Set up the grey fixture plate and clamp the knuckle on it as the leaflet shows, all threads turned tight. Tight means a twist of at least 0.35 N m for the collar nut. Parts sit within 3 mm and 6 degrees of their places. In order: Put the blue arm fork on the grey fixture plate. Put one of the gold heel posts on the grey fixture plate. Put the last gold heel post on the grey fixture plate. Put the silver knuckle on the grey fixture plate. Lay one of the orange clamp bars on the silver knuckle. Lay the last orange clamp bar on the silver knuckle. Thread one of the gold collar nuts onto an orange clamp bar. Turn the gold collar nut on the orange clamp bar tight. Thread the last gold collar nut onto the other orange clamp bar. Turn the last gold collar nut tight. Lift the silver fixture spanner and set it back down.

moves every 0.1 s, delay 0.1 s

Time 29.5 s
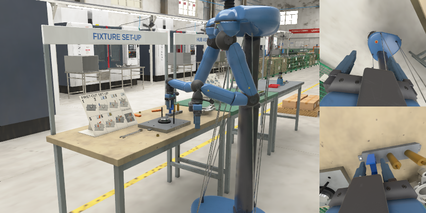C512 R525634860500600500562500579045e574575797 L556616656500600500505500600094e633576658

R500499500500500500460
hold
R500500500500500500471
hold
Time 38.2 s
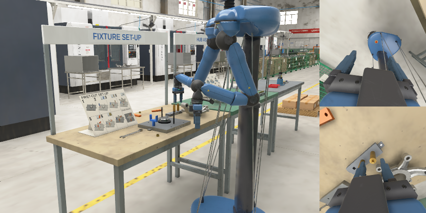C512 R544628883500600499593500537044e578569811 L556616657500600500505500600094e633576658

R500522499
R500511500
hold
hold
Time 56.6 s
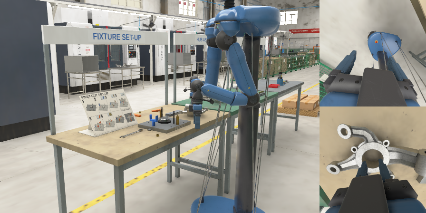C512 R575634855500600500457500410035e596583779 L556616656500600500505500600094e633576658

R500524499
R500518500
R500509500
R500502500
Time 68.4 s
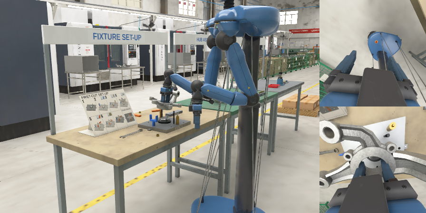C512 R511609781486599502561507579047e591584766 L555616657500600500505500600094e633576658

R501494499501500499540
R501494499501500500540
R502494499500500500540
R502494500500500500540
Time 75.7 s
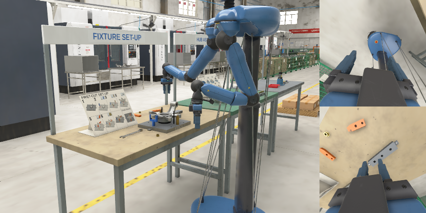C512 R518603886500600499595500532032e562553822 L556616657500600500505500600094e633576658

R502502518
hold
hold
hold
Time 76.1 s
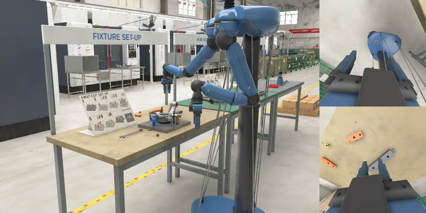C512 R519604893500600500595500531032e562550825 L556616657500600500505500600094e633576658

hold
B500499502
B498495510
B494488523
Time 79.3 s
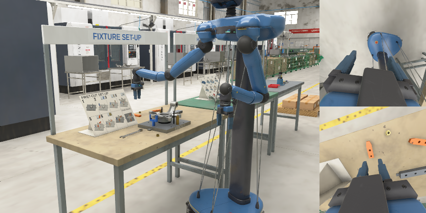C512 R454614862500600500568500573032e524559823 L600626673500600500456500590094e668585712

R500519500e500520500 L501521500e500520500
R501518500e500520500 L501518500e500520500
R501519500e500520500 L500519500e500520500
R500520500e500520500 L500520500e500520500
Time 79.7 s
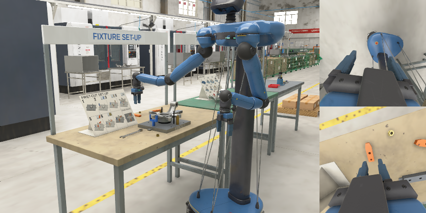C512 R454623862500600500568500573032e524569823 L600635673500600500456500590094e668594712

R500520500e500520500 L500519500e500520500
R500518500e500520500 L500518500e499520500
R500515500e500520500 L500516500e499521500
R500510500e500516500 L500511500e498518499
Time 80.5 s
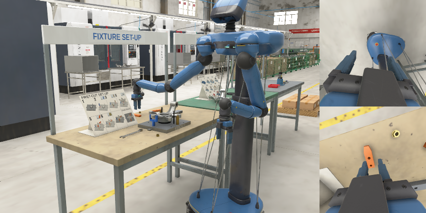C512 R454634862500600500568500573032e524579823 L600645673500600500456500590094e668605712

hold
R496510495500500500514
R493520492
R494523493500499500500
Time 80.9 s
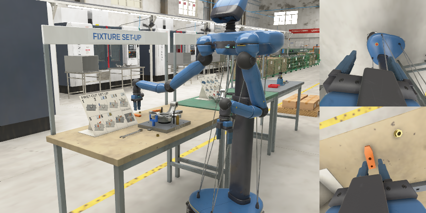C512 R452638860500600500568500573032e523579823 L600646673500600500456500590094e668605712

R497522497
R500520499
R501516500
R500509500
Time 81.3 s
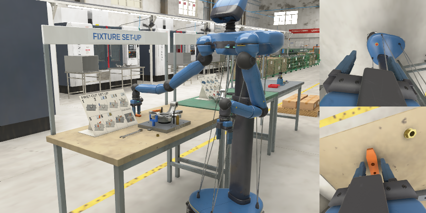C512 R452647859500600500568500574046e522578823 L600646673500600500456500590094e668605712

hold
R500500500
hold
R500500500500500500460
R500499500500500500460
R500499500500500500460
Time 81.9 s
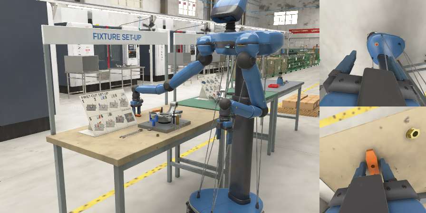C512 R451648859500600500568500574046e522577823 L600646673500600500456500590094e668605712

hold
R500500500500500500467
hold
R500498500
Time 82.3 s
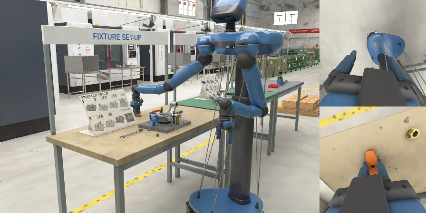C512 R452648859500600500568500574028e522577823 L600646673500600500456500590094e668605712

R500491500
R500484500
R501491500
R501501499 L501500499
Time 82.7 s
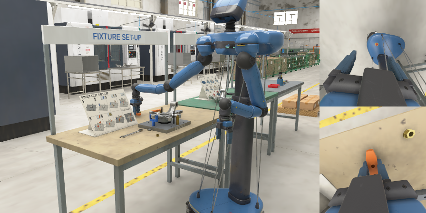C512 R452644859500600500568500574028e522578822 L600646673500600500456500590094e668605712

R500503500
R500501500
hold
hold
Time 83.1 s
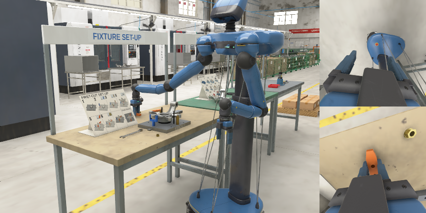C512 R452645859500600500568500574028e522578822 L600646673500600500456500590094e668605712

hold
hold
hold
R500498500
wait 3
R501497500 L500498500
R501492500e500494500 L500493500e500494500
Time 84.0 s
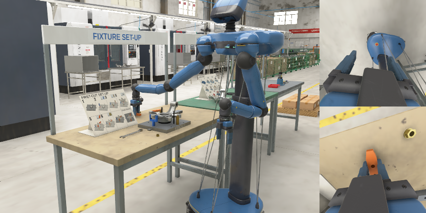C512 R452645859500600500568500574028e522578822 L600645673500600500456500590094e668605712

R501486500e500486500 L500487500e500486500
R500480500e500480500 L501481500e500481500
R501475499e500480500 L501476500e499480500
R500472499e501480500 L501473499e498480499
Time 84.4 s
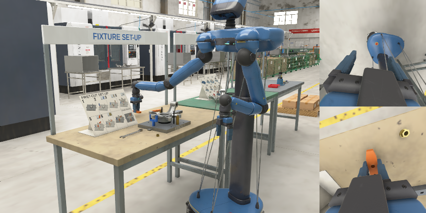C512 R452637859500600500568500574028e522571822 L600637673500600500456500590094e667598712

R500475500e500480500 L501477499e499480500
R500479500e500480501 L500480500e500480500
R501480500e500480501 L500481500e500480500
R500479500e500480500 L500481500e500480500
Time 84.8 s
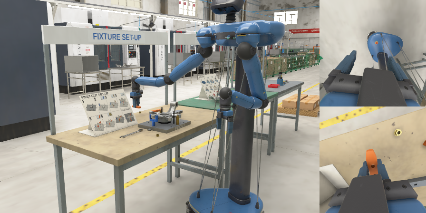C512 R452627859500600500568500574028e522562822 L600627673500600500456500590094e667589712

R500479500e500480500 L500481500e500480500
R500480500e500480500 L501481500e501480500
R501480500e500480500 L501481500e500480500
R501479500e500480500 L500480500e500480500
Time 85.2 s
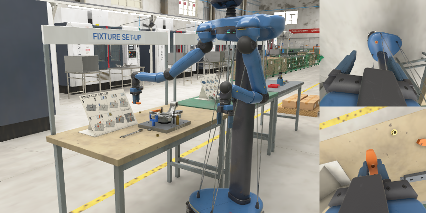C512 R452619859500600500568500574028e522555822 L600619673500600500456500590094e667582712

R500478500e500480500 L500479500e500480500
R500481500e500480500 L501482500e501480501
R500487499e499480501 L501488500e502480501
R501494499
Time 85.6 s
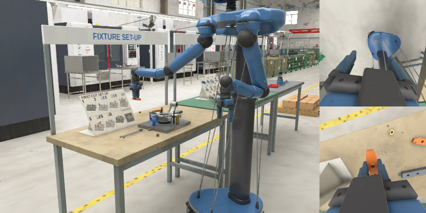C512 R452611859500600500568500574028e522544822 L600611673500600500456500590094e668571712

hold
R500499500 L500499499
hold
R500498500
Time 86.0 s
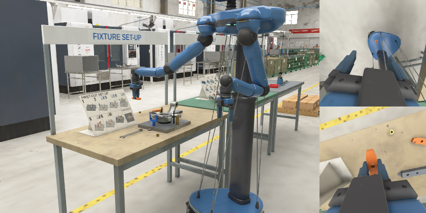C512 R451610859500600500568500574028e522543822 L600611673500600500456500590094e668570712

R502498499
R509496491
R517494480
R525493469
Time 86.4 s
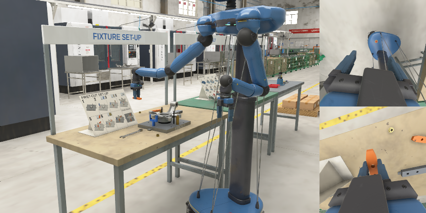C512 R455609855500600500568500574028e527550819 L600611673500600500456500590094e668570712

R531491462500499500500
R533491460
R533491460
R533492460500499501500
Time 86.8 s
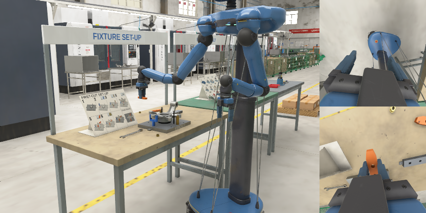C512 R469606838499600501567500574028e542565808 L600611673500600500456500590094e668570712

R533493460500499503500
R532493460501499505500
R531493460502499507500
R531493459501499507500
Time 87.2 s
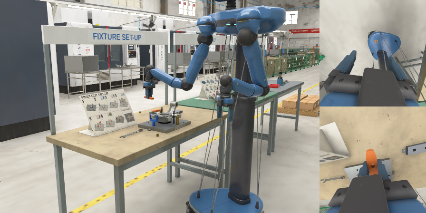C512 R484603820491600503566504575028e560575797 L600611673500600500456500590094e668570712

R532494459500499506500
R532495459499498505500
R532496459499498503500
R532497459498499502500
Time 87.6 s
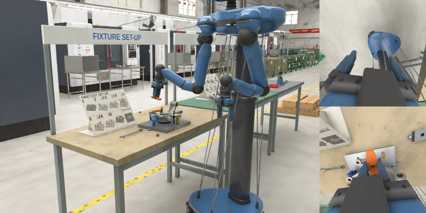C512 R496601804484599503564509577028e574578792 L600611673500600500456500590094e668570712

R533499459497499501500
R533501459497499499500
R533503459497499498500
R534507459497499496500
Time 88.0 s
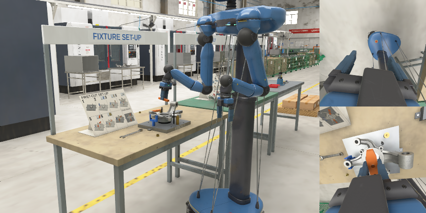C512 R513601784484599499563511577028e594579790 L600611673500600500456500590094e668570712

R533512460498499495500
R528519467499499493500
R522523475500499491500
R514523484501499492500
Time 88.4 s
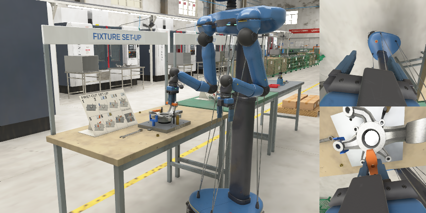C512 R526608770494600498563505578028e600578794 L600611673500600500456500590094e668570712

R506519493501499494500
R502511498501500496500
R501503499
hold
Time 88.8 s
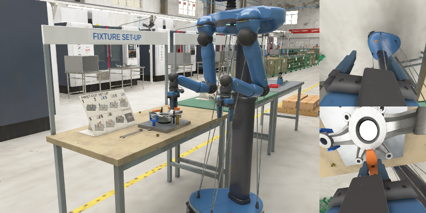C512 R527614768500600500563500578028e600578794 L600611673500600500456500590094e668570712

hold
R501500500
R502502500500499500500
R501503500
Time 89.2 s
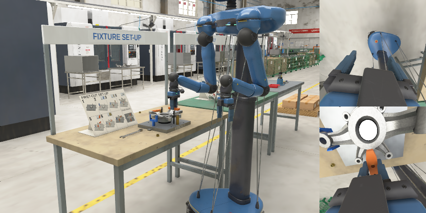C512 R528615768500600500562500578028e600578794 L600611673500600500456500590094e668570712

R500502500
R500503500
R500506500
R500509500
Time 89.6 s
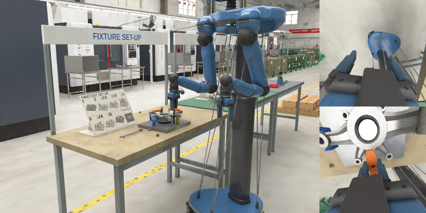C512 R528616768500600500562500579028e600578794 L600611673500600500456500590094e668570712

R501510500
R501511500
R500511500
R500511500
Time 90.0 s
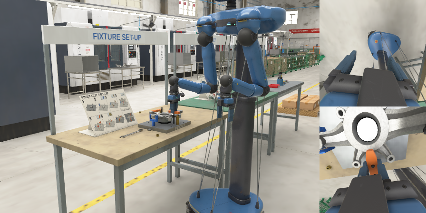C512 R528622768500600500562500579028e602578795 L600611673500600500456500590094e668570712

R501511500
R500508500
R500504500
R500501500
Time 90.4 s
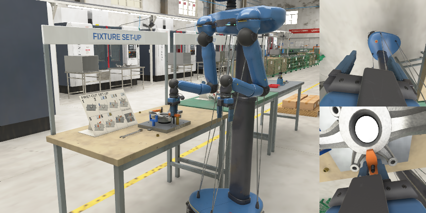C512 R528626768500600500562500579028e602578795 L600611673500600500456500590094e668570712

hold
hold
R500502500500500500515
hold
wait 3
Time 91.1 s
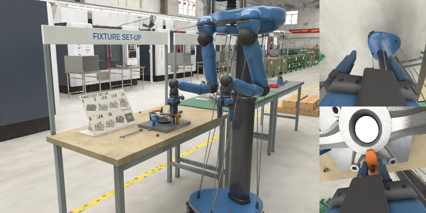C512 R528626768500600500562500579043e602578795 L600611673500600500456500590094e668570712

hold
R500492500
R501477500
R497465504499502502500
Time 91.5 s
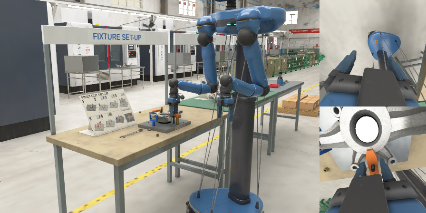C512 R528622768500600500562500579043e602578795 L600611673500600500456500590094e668570712

R492459511498506505500
R486462522498511507500
R479471535499514508500
R475480544500517507500
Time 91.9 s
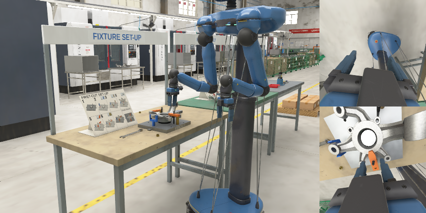C512 R522606777490599497572509569043e601578792 L600611673500600500456500590094e668570712

R475487549500519505500
R476492551501520503500
R477494553501522503500
R479496554500523502500
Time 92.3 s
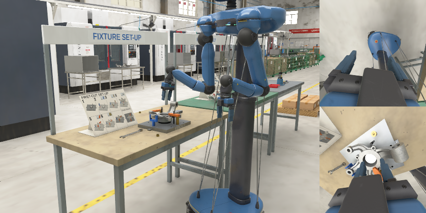C512 R511601799484599501589514543043e592579788 L600611673500600500456500590094e668570712

R481498554500524501500
R482498554500525501500
R483499554500525501500
R485501555499525499500
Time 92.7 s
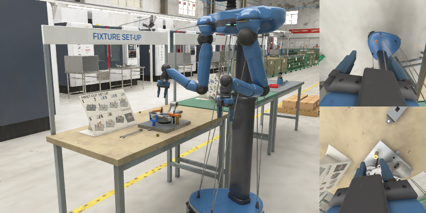C512 R504601823484598506598516508043e579579792 L600611673500600500456500590094e668570712

R486502555498526498500
R487502555497526497500
R489503555496525496500
R491503555496525496500
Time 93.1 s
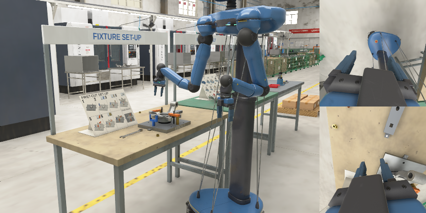C512 R498602847491599505595510469043e564575804 L600611673500600500456500590094e668570712

R492503554496525495500
R493504554496524495500
R494505555497523496500 L500500500
R495505555498521497500
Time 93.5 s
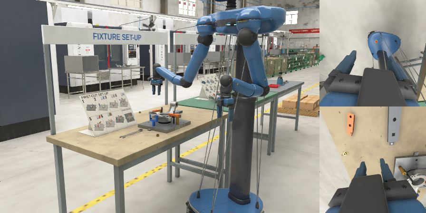C512 R495604871499600500578501437043e553567820 L600611673500600500456500590094e668570712

R495506556499520499500
R496507555500518500500
R498507554501516500500
R500508546501513500500
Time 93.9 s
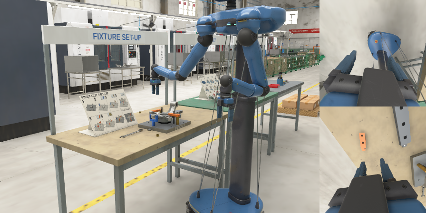C512 R493606892500600498560499420043e547558832 L600611673500600500456500590094e668570712

R501509534501509500500
R501508520501506500500
hold
R500500501
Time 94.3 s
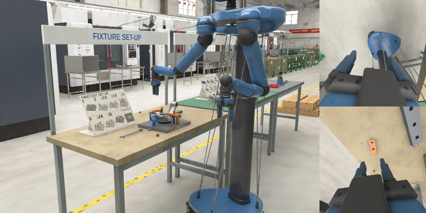C512 R493610905501600499549499413043e543547843 L600611673500600500456500590094e668570712

hold
hold
R500502500 L500502500
R500508500e501508499 L500507500e500507500
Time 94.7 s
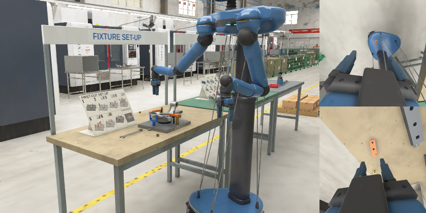C512 R493610905500600499549499413043e543547843 L600611673500600500456500590094e668570712

R500515500e501517499 L500514500e500516500
R500522500e500522500 L500521500e501521500
R499526500e500522500 L500526500e501521500
R500525500e500522500 L500526500e501521501
